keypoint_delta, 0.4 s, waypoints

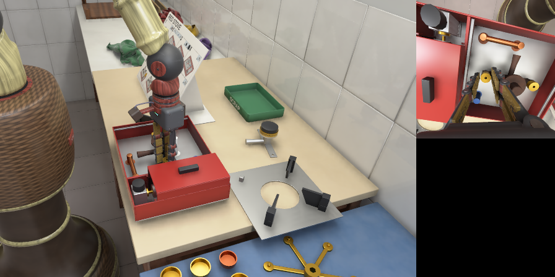R -81 577 701, 0 100 0, -58 0 81, 30. Base. Camera 632, 3 58 81, 100 -5 0

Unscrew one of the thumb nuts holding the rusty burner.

R500500501455500494549500506 B500500500
